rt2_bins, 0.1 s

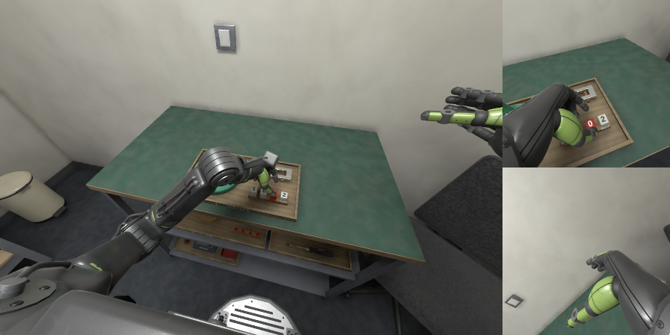R 459 -260 356, 67 72 -18, 73 -68 3, 96, tips 15 -12 123, 21 106 124, 4 106 125, -13 107 122, -28 104 102. L 432 14 85, -2 -50 -87, -100 4 0, 20, tips 15 -22 124, 15 -71 125, 6 -43 75, -10 -40 66, -21 -39 59. Base. Camera 100 14 514, 67 14 -73, 20 -98 0

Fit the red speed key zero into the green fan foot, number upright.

0 128 128 128 128 128 128 0 128 128 128 128 128 128 128 128 128 128 128 128 128 128 128 128 128 121 128 128 127 201 128 128 128 128 128 128 128 128 128 128 128 128 128 128 128 128 128 128
